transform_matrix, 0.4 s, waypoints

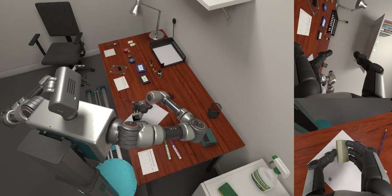R 388 -141 96, -17 52 -83, 90 42 8, 25, tips 0 -23 144, 23 15 146, 0 20 146, -23 19 146. L 500 273 311, 85 -51 -13, 20 9 98, 56, tips 0 38 145, 23 -102 129, 0 -36 147, -23 -102 129. Base. Camera -247 -494 1203, 57 23 -79, 32 -95 -5
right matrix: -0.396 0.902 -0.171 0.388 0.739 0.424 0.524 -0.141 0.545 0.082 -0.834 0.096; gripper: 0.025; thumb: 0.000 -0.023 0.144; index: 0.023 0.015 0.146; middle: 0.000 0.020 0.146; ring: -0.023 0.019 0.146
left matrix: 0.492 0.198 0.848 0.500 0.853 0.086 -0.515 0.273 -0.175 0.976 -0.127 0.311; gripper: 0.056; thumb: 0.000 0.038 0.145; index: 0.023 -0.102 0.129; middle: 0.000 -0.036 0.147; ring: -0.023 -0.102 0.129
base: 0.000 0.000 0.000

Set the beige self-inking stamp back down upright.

right matrix: -0.396 0.902 -0.171 0.390 0.739 0.423 0.524 -0.141 0.545 0.082 -0.834 0.077; gripper: 0.010; thumb: 0.000 0.003 0.134; index: 0.023 0.002 0.141; middle: 0.000 0.005 0.141; ring: -0.023 0.003 0.140
left matrix: 0.492 0.199 0.848 0.499 0.853 0.086 -0.515 0.273 -0.175 0.976 -0.127 0.310; gripper: 0.055; index: 0.023 -0.102 0.130; middle: 0.000 -0.035 0.147
base: 0.001 0.000 -0.001
